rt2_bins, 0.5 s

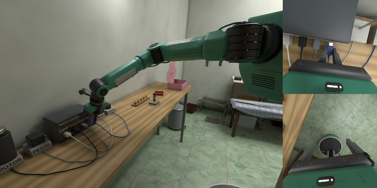R 571 -90 1109, 0 0 -100, 0 -100 0, 110. L 379 794 849, 25 24 -94, 71 -70 1, 19. Base. Camera -331 712 1216, 92 -24 -30, -25 -97 0

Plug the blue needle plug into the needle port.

0 128 128 128 128 128 128 0 138 138 129 129 129 128 255 128 128 128
